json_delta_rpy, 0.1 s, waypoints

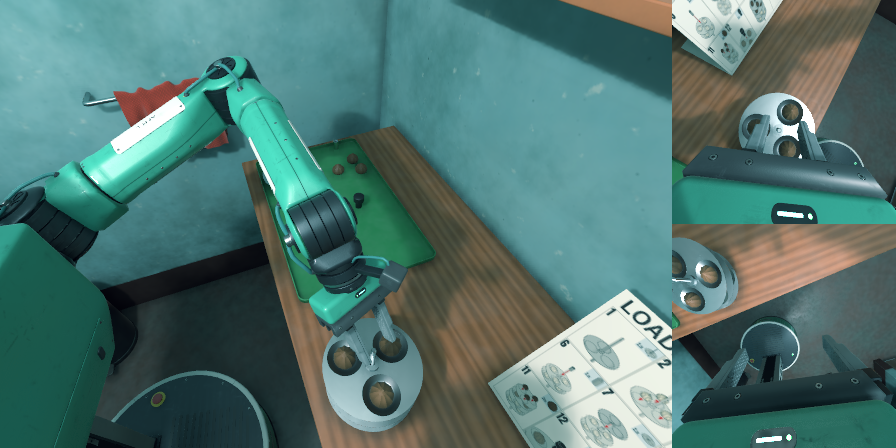R 451 -219 302, 0 0 -100, 0 -100 0, 110. L 587 -9 219, 27 -45 -85, -85 -52 0, 41. Base. Camera 517 -195 706, 7 66 -74, 99 -16 -4

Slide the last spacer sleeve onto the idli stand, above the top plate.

{"right": {"position": {"x": 0.1, "y": 0.9, "z": 0.3}, "rotation": {"roll": -0.1, "pitch": 0.0, "yaw": 0.0}}, "left": {"position": {"x": 5.2, "y": 64.6, "z": 13.9}, "rotation": {"roll": 0.0, "pitch": 0.1, "yaw": 13.0}, "grip": 0.35}, "base": {"forward": 0.0, "left": -0.1, "turn_left": 0.0}}
